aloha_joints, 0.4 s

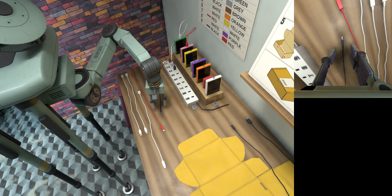R joints -58 104 80 135 73 87 31, 550 -69 55, 0 0 -100, -95 33 0, 42. Torso joints 597. Base. Camera 475 -664 798, 2 66 -75, 94 -27 -20
[-1.010, 1.819, 1.395, 2.349, 1.268, 1.518, 0.549, 0.35, 0.597, 0.000, 0.000, 0.000]

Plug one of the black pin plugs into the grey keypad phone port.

[-1.000, 1.804, 1.464, 2.365, 1.327, 1.478, 0.472, 0.18, 0.597, 0.000, 0.000, 0.000]
